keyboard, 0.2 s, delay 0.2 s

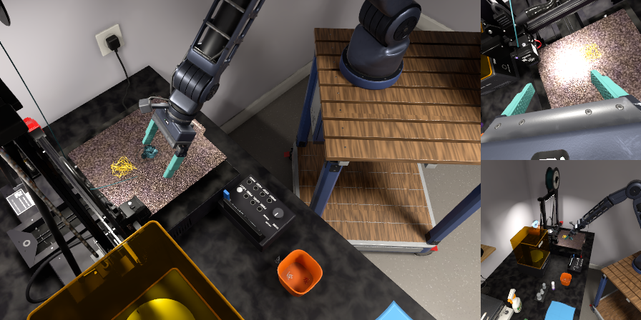R -199 809 528, -48 80 -35, -54 5 84, 110. Camera 1035, 0 84 54, 100 0 0

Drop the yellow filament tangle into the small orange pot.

> a12 f5 w19 k1 j2
